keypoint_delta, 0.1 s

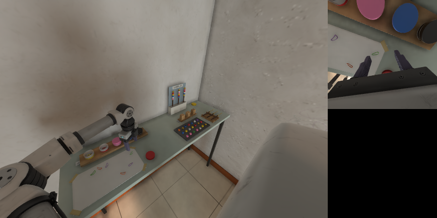R -187 500 447, 0 100 0, 33 0 95, 66. Base. Camera 552, 0 51 86, 100 0 0

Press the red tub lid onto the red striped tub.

R548508481502500500502500500 B500500500
